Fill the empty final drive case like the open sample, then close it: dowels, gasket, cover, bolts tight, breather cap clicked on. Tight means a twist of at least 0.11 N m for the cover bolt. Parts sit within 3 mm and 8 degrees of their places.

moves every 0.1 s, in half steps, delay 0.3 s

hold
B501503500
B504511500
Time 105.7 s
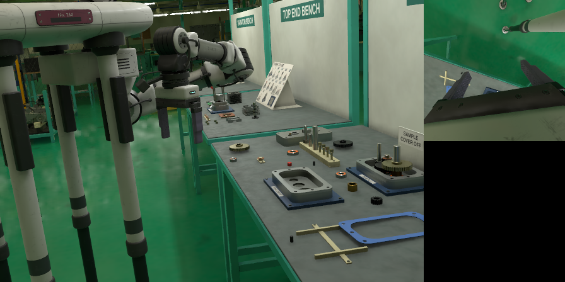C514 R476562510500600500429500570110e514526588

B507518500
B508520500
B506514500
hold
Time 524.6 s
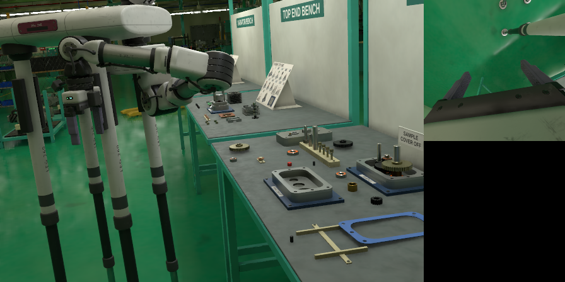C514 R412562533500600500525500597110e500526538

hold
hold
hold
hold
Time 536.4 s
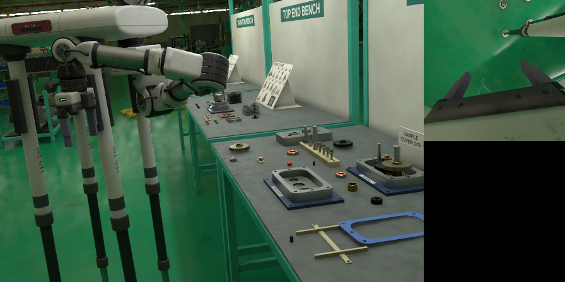C514 R408562531500600500525500597110e495526537

B513494500
B521491500
B520492500
B511496500
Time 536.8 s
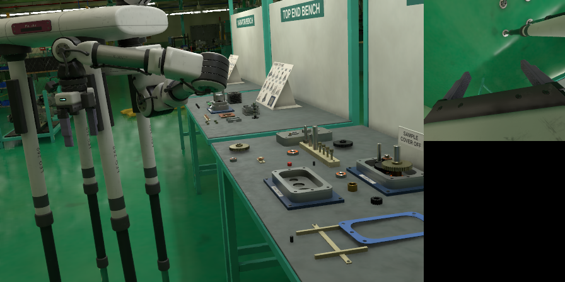C514 R410562530501600500525500597110e497526535

hold
hold
hold
hold
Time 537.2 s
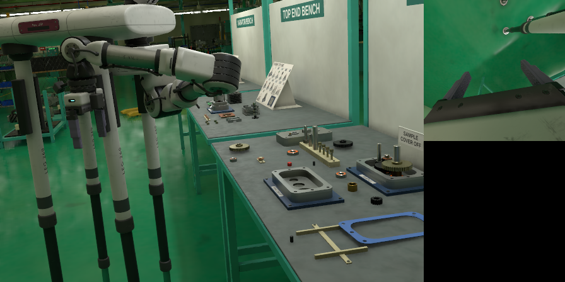C514 R415562526500600500525500597110e502526532

hold
hold
B499501500
B491503500
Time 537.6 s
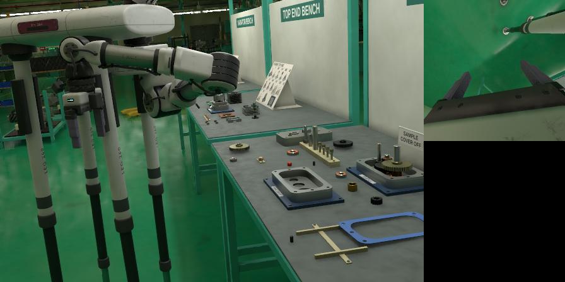C514 R415562526500600500525500597110e502526532

B481507500
B477509500
B484506500
hold
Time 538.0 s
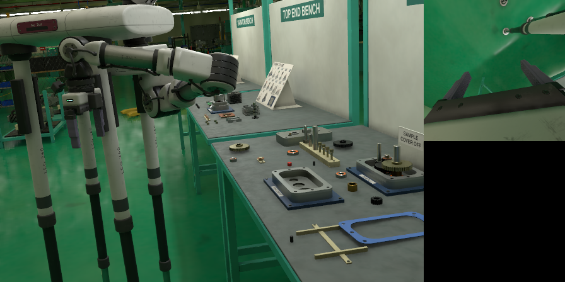C514 R412562528500600500525500597110e499526534

hold
hold
hold
hold
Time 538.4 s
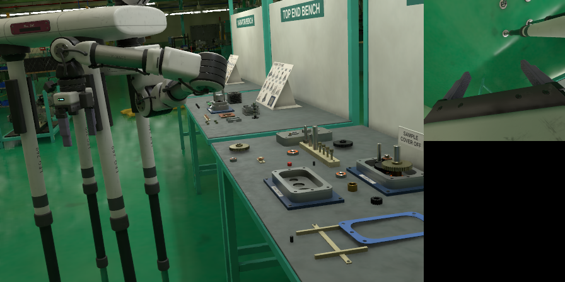C514 R408562531500600500525500597110e495526537

hold
B501499500
B508496500
B518492500
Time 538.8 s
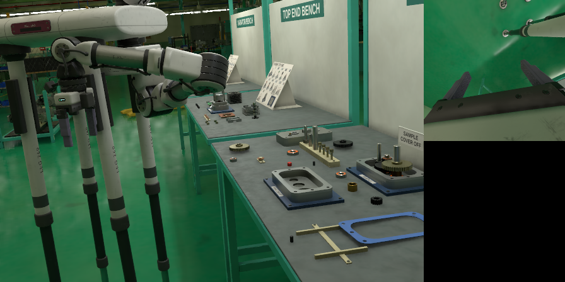C514 R408562531500600500525500597110e495526537

B523491500
B516494500
hold
hold
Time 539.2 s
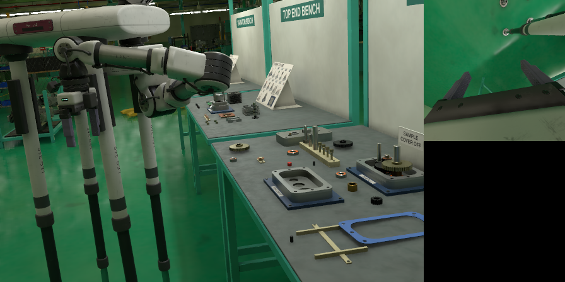C514 R412562528500600500525500597110e498526534

hold
hold
hold
hold
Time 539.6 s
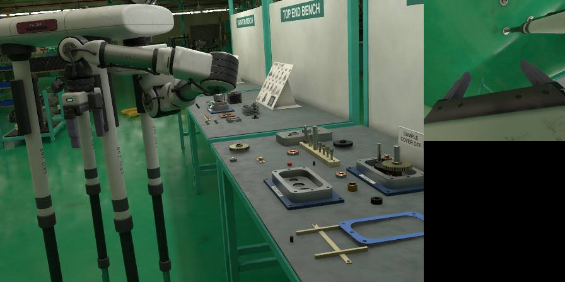C514 R414562526500600500525500597110e502526532

hold
hold
B499501500
B492505500
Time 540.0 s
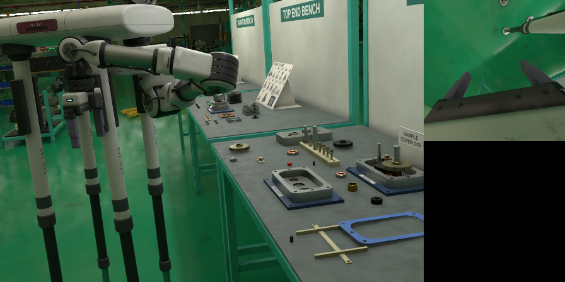C514 R414562526500600500525500597110e502526532

B483510500
B479512500
B485508500
hold
hold
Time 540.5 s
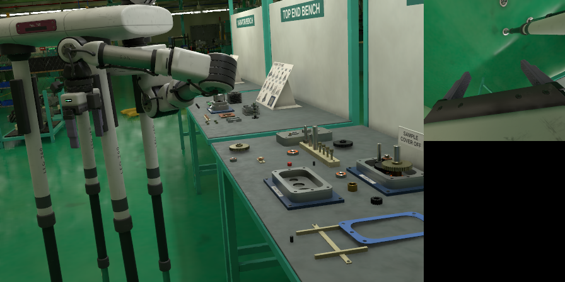C514 R411562530500600500525500597110e497526536

hold
hold
hold
hold
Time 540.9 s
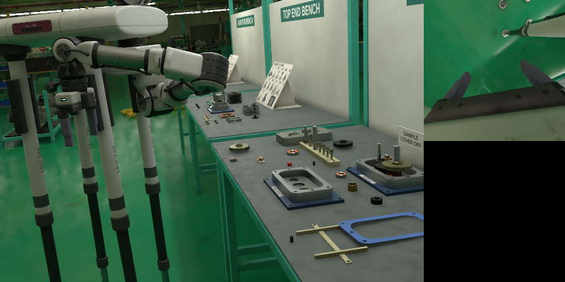C514 R408562532500600500525500597110e496526538

hold
hold
B501499500
B508495500
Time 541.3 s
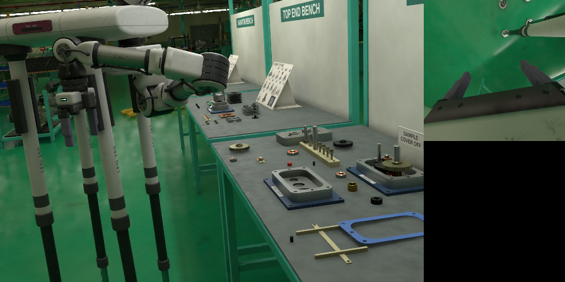C514 R409562532500600500525500597110e496526537

B516490500
B519488500
B512492500
hold
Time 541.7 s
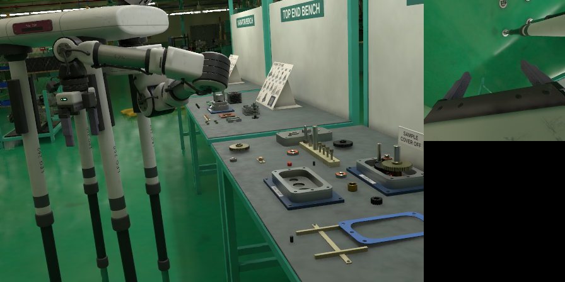C514 R411562529500600500525500597110e498526535

hold
hold
hold
hold
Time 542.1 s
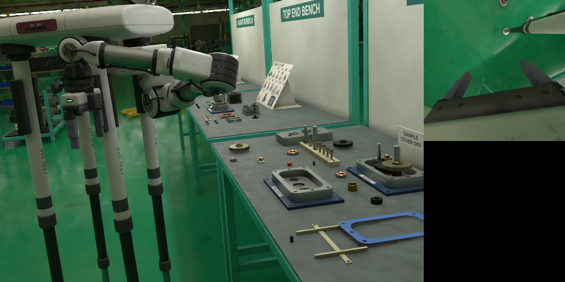C514 R414562526500600500525500597110e501526532

hold
hold
hold
B502499500
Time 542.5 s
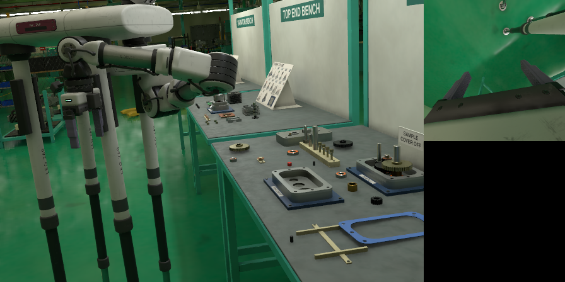C514 R413562526500600500525500597110e501526532

B511495500
B522490500
B525489500
B517493500
hold
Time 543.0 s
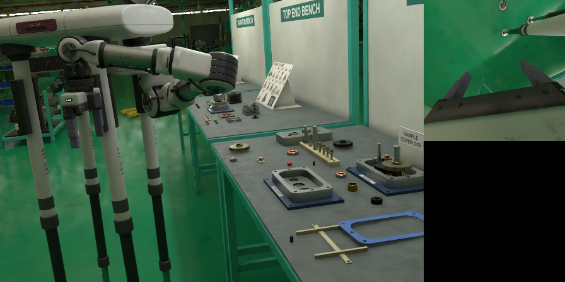C514 R414562526501600500525500597110e502526531

hold
hold
hold
hold
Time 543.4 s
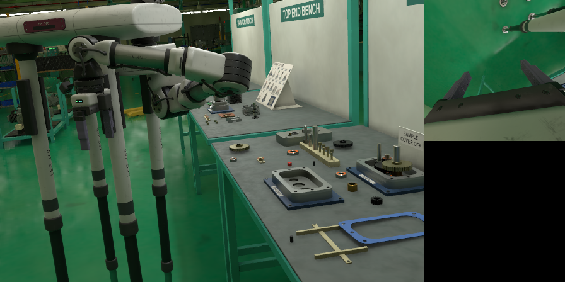C514 R421562520500600500525500597110e508526526

hold
B499501500
B491504500
B481509500
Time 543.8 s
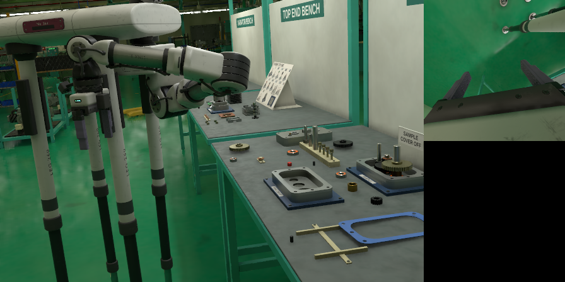C514 R421562521500600500525500597110e508526526

B477512500
B483509500
hold
hold
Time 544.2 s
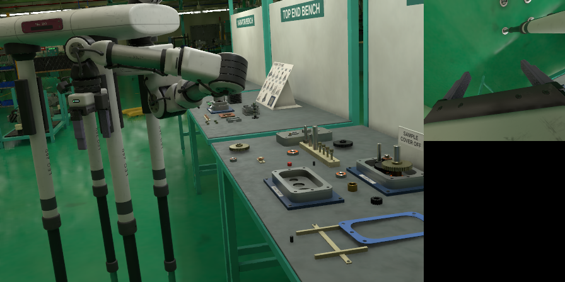C514 R417562524500600500525500597110e503526531

hold
hold
hold
hold
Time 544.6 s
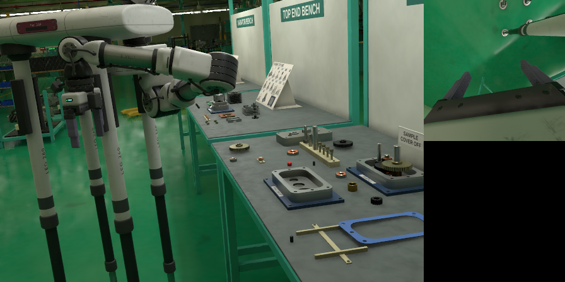C514 R414562526500600500525500597110e501526532

hold
hold
hold
B492503500
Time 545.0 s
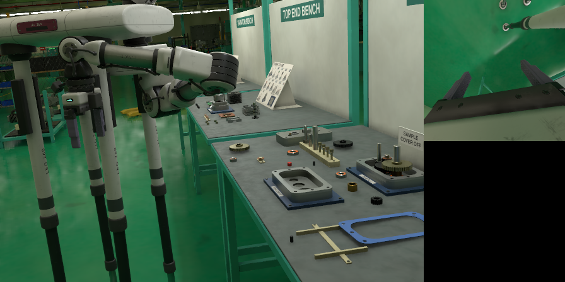C514 R414562526500600500525500597110e501526532

B482506500
B477508500
B483505500
hold
hold
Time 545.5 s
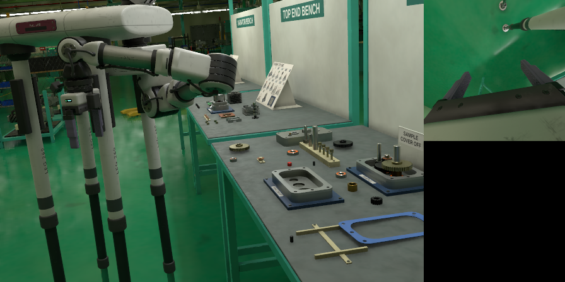C514 R412562528500600500525500597110e498526534

hold
hold
hold
hold
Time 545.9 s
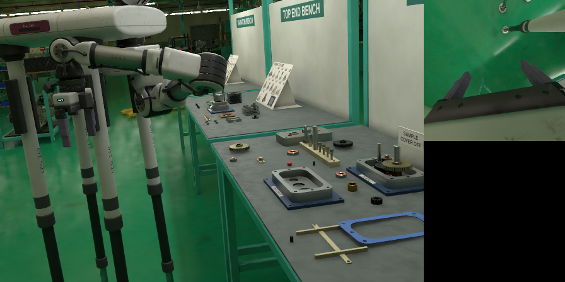C514 R407562531500600500525500597110e494526536

hold
hold
B501500500
B509497500
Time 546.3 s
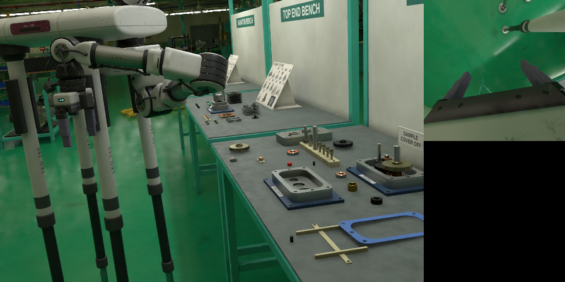C514 R407562531500600500525500597110e495526536

B519494500
B522493500
B515495500
hold
hold
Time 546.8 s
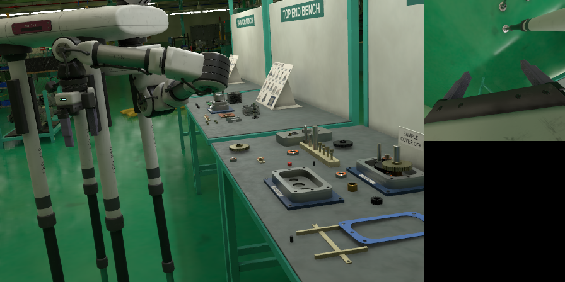C514 R412562528500600500525500597110e500526533

hold
hold
hold
hold
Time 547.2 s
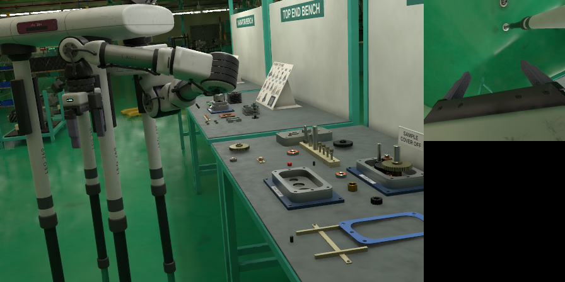C514 R414562527500600500525500597110e501526532

B498501500
B491504500
B482509500
B479511500
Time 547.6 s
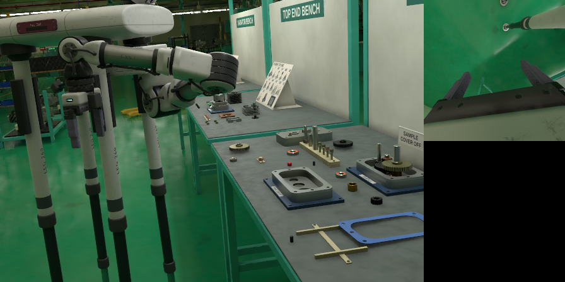C514 R414562527500600500525500597110e501526532

B486507500
hold
hold
hold
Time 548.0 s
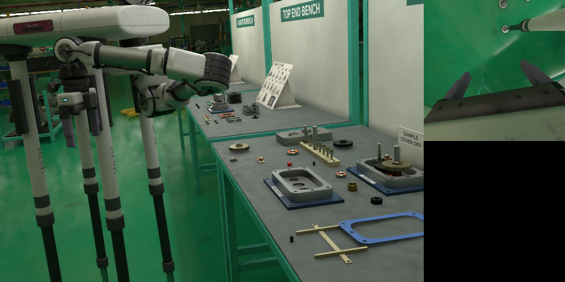C514 R409562531500600500525500597110e496526537

hold
hold
hold
B502499500
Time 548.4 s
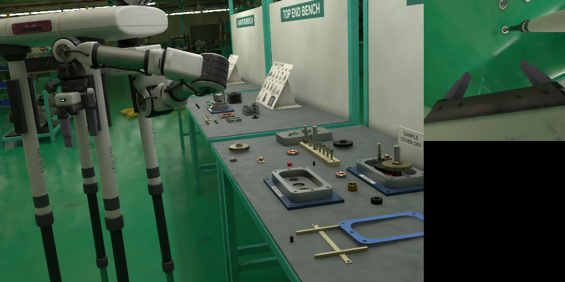C514 R408562532500600500525500597110e495526537

B509496500
B518491500
B520490500
B513493500
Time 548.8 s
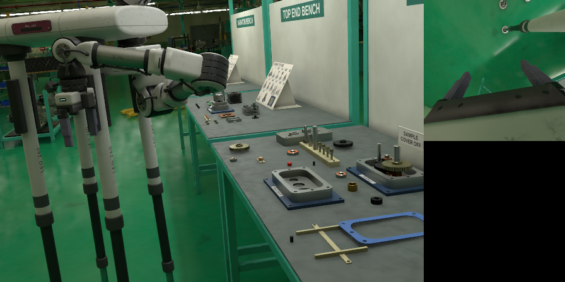C514 R408562532500600500525500597110e495526537

hold
hold
hold
hold
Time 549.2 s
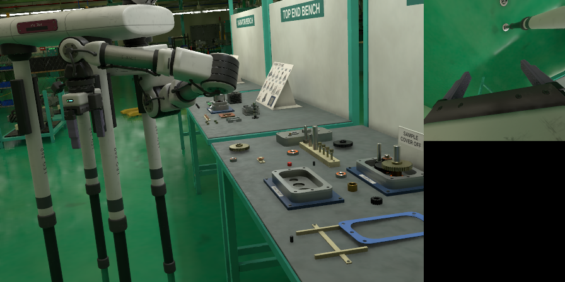C514 R415562526500600500525500597110e501526532

hold
hold
B498501500
B490504500
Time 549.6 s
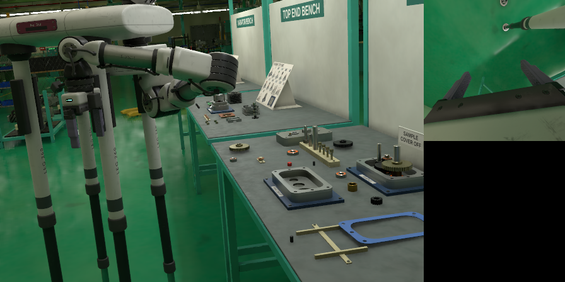C514 R414562527500600500525500597110e501526532

B481508500
B480509500
B488506500
hold
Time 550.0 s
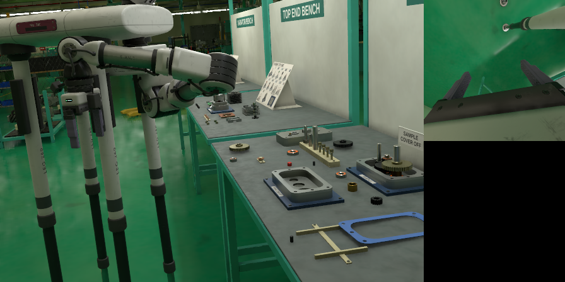C514 R413562527500600500525500597110e500526533

hold
hold
hold
hold
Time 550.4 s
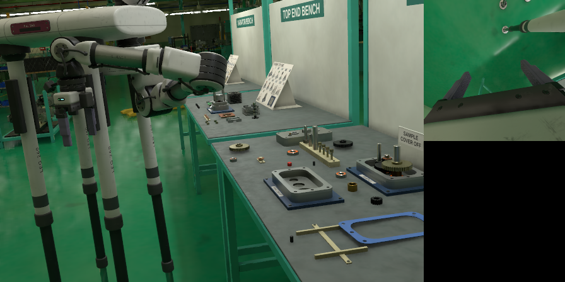C514 R407562532500600500525500597110e495526537

hold
hold
hold
B503498500
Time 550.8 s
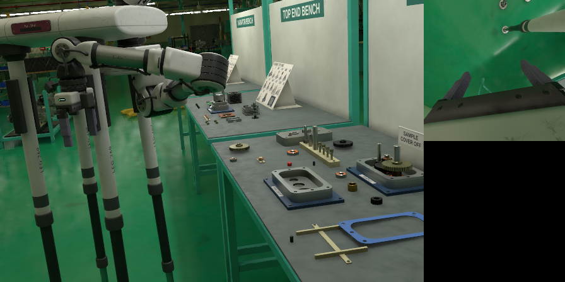C514 R408562531500600500525500597110e495526537

B510493500
B518489500
B519489500
B511494500
hold
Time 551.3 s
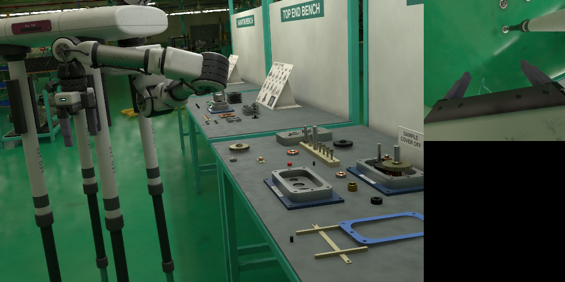C514 R409562530500600500525500597110e496526535

hold
hold
hold
hold
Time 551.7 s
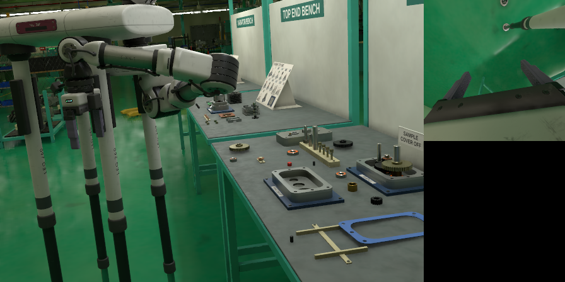C514 R413562526500600500525500597110e501526531

hold
B499501500
B493504500
B485509500
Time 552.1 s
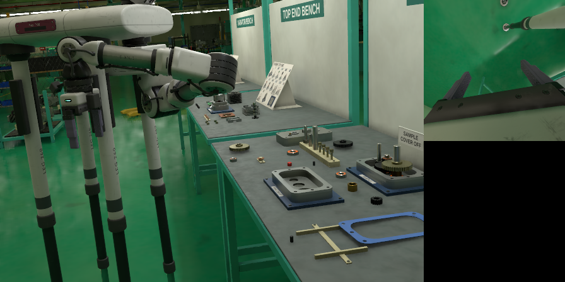C514 R413562526500600500525500597110e500526531

B480512500
B485509500
hold
hold
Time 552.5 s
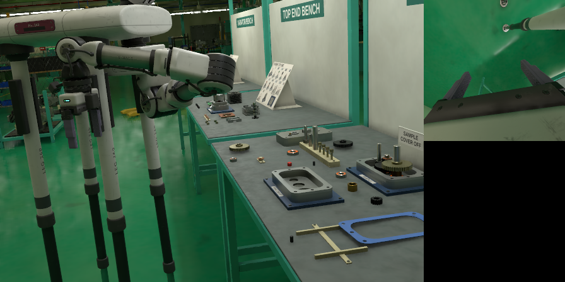C514 R411562528500600500525500597110e498526534

hold
hold
hold
hold
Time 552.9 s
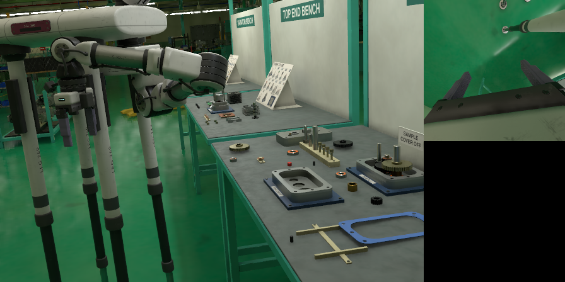C514 R408562531500600500525500597110e495526537

hold
B504498500
B513495500
B521492500
